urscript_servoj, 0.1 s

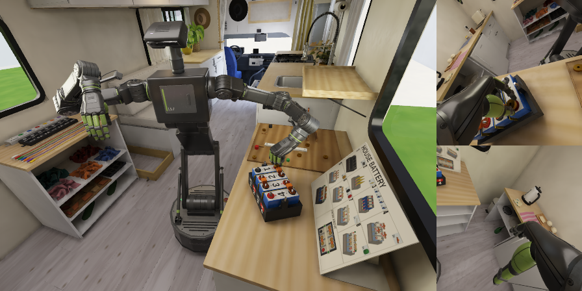R joints 86 62 -46 129 -92 95 -139, 379 -210 382, 0 -1 -100, 92 39 0, 96, tips 15 -12 123, 21 106 124, 4 106 125, -13 107 122, -28 104 102. L joints -34 66 39 99 108 -90 -81, 286 463 133, 1 0 -100, -24 97 0, 4, tips 8 -32 127, 27 -58 125, 7 -44 73, -10 -41 65, -22 -40 58. Torso joints 457. Base. Camera 1005 281 726, -82 -9 -56, -7 100 -7
servoj([1.4990, 1.0907, -0.8104, 2.2497, -1.6007, 1.6604, -2.4291]) # right
rq_move(0) # right
set_thumb([0.015, -0.012, 0.123]) # right
set_index([0.021, 0.106, 0.124]) # right
set_middle([0.004, 0.106, 0.125]) # right
set_ring([-0.013, 0.107, 0.122]) # right
set_little([-0.028, 0.104, 0.102]) # right
servoj([-0.6016, 1.1518, 0.6849, 1.7218, 1.8787, -1.5626, -1.4223]) # left
rq_move(245) # left
set_thumb([0.008, -0.032, 0.127]) # left
set_index([0.027, -0.058, 0.125]) # left
set_middle([0.007, -0.044, 0.073]) # left
set_ring([-0.010, -0.041, 0.065]) # left
set_little([-0.022, -0.040, 0.058]) # left
set_torso([0.457])
set_base([0.000, 0.000, 0.0000])

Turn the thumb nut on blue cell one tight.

servoj([1.4986, 1.0908, -0.8105, 2.2487, -1.6010, 1.6600, -2.4301]) # right
servoj([-0.5982, 1.1548, 0.6763, 1.7194, 1.8816, -1.5574, -1.4267]) # left
rq_move(255) # left
set_thumb([-0.002, -0.035, 0.125]) # left
set_index([0.031, -0.060, 0.125]) # left
set_middle([0.007, -0.045, 0.073]) # left
set_little([-0.021, -0.040, 0.058]) # left
set_base([0.000, 0.000, -0.0002])
